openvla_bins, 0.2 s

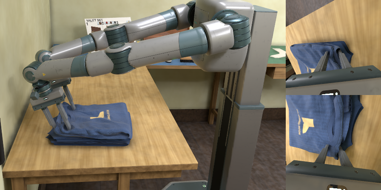R -348 64 1552, 31 87 38, -95 32 4, 42. L -330 137 1372, 32 87 38, -95 32 5, 41. Base. Camera 710, 5 -93 -37

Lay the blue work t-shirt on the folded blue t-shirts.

123 127 127 127 124 136 113 123 127 127 127 125 136 114 128 128 128
